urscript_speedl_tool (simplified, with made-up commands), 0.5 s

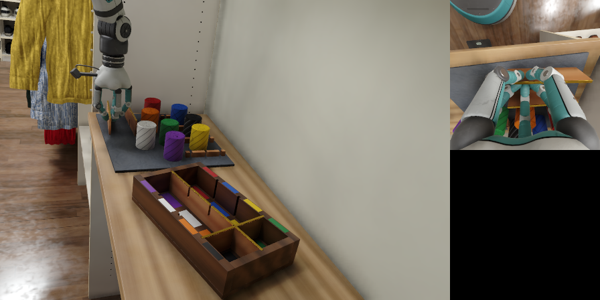R -267 446 1086, 0 100 0, 61 0 79, 14, tips 0 -16 146, 15 -5 146, 8 13 146, -8 11 145, -15 -4 146. Base. Camera 503, 7 42 91, 99 -16 0

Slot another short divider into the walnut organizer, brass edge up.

speedl(in_tool([0.004, -0.004, -0.001, 0.00, 0.00, 0.00]), a=5)
rq_move(255)
set_thumb([0.000, 0.019, -0.010])
set_index([-0.022, 0.008, -0.015])
set_middle([-0.011, -0.018, -0.014])
set_ring([0.014, -0.020, -0.015])
set_little([0.023, 0.001, -0.013])
set_base([0.000, 0.000, 0.000])
